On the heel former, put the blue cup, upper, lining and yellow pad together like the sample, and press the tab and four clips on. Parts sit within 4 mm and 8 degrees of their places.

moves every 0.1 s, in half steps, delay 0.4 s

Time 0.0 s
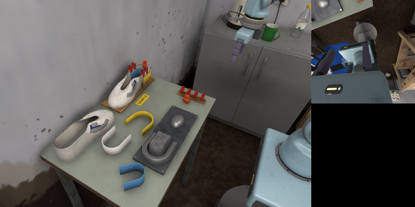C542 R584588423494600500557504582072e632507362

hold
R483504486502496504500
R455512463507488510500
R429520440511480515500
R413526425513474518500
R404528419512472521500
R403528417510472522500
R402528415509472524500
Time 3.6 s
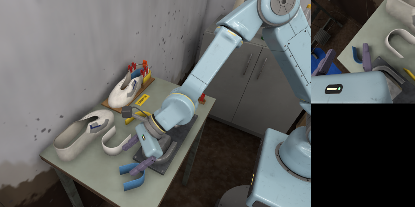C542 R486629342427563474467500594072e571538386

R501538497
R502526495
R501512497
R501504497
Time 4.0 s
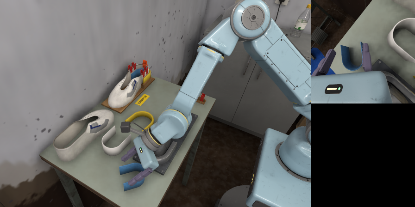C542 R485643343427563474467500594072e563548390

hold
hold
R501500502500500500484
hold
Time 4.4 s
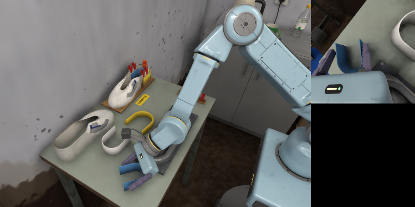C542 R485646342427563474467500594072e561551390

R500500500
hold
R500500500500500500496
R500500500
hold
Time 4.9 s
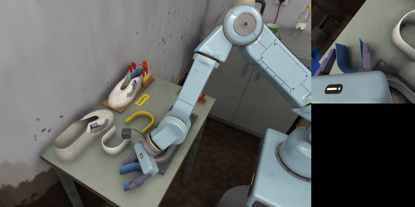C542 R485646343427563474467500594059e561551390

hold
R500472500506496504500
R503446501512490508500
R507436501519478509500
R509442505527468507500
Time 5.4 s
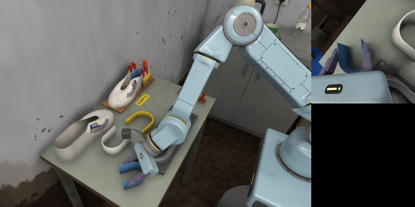C542 R485646342427563474467500594057e561551390

R511448506533460505500
R513458505537454503500
R514468507541450503500
R519474507543444502500
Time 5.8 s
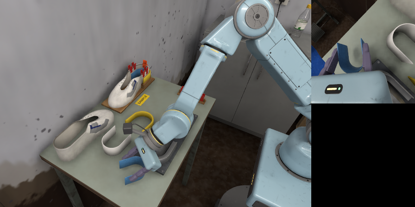C542 R486636343427562473456488589057e568541387

R520478506547438501500
R523480512550434499500
R522484510552430498500
R523488512551428496500e505502515
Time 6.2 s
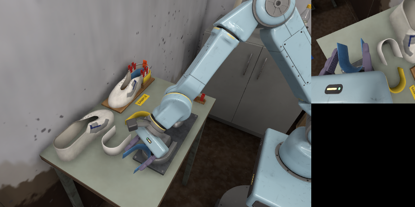C542 R489627344436569467430464561057e575535387

R523492512550426495500
R524494513551426492500
R524496513550426488500
R525498511547426487500
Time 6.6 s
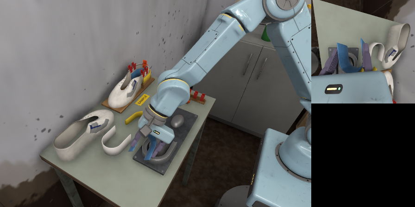C542 R494623346454583468412452502057e578533389

R524500513545426484500
R524500513544426480500
R524502513540428477500e479508474
R525502515539428475500e478508471
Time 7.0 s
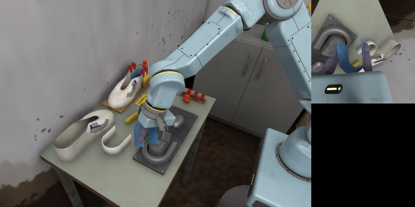C542 R499622349475595482426469440057e577533387

R526502514539428469500e476508462
R526502514538428463500e473508455
R527506516537428457500e472512453
R528506518535432456500
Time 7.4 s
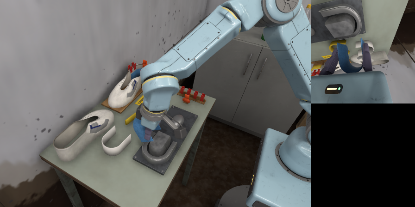C542 R505622353493600505468502405057e573535382

R524506513526446460500
R518504510517462466500
R515504509515468469500
R515504509514470472500
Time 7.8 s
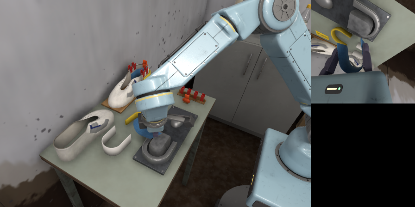C542 R510622357511593534525530408057e568537372

R514504507511474471500
R514506507508476470500
R515506509508478470500
R515506509508478470500
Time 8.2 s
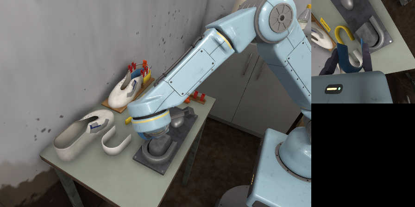C542 R514622359521583551558531425057e564538366

R517508508508478465500
R519512509507480462500
R517514508504486470500
R509512505500494480500
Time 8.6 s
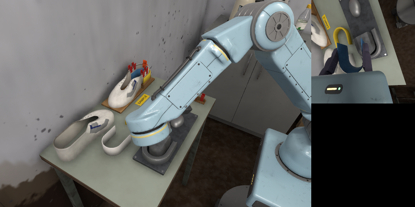C542 R517623361529574561576520438057e561541362

hold
R500504500501498497500
hold
R500500500500500500500
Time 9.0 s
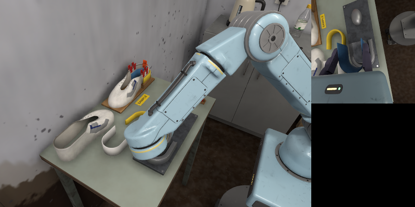C542 R521626363538564567586503449057e558544358

hold
hold
hold
R500514500
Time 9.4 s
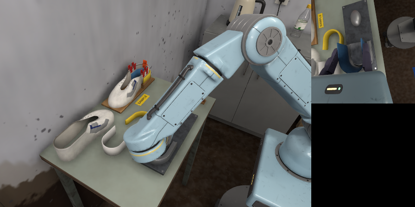C542 R521627362539562568587501450057e558545358

R497528499
R497534499e481524506
R499532498e482524508
R500536500
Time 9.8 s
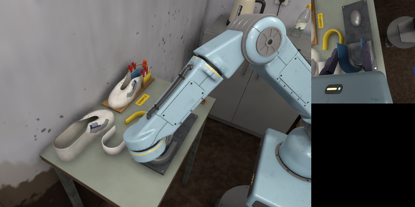C542 R521628362539563568586501450057e557545358

R500540500
R500538500
R501530502
R501522502
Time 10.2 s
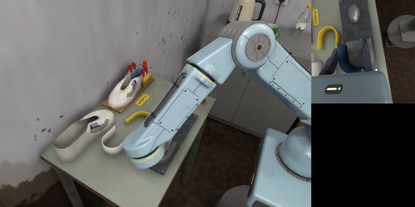C542 R521635362539563568586501450057e554550359

R502516504
hold
hold
hold
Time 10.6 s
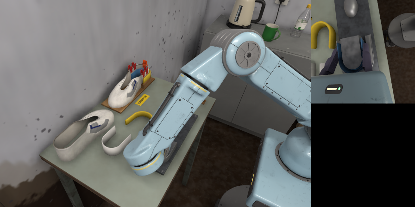C542 R521642363539563568586501450057e551554360

R500500500500500500510
R500500500500500500507
hold
hold
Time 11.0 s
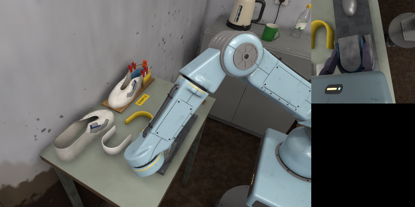C542 R521643363539563568587501450058e551555360

hold
hold
R500468500
R493438499502494499500
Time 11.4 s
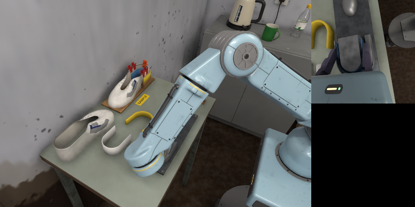C542 R521643363539563568587501450065e551555360

R453426497502474499500
R407434498504452498500e509484467
R380452497504438498500
R369474498505432498500
R366490495506432499500
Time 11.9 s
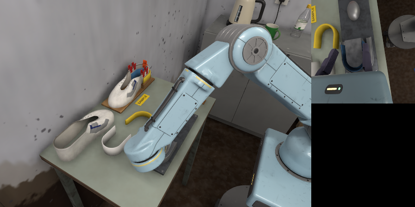C542 R517633363533562571590501457065e554549357

R363494494505430502500
R362498492505428502500e480530509
R364504492505428502500e478536519
R365508489504430505500e479538525
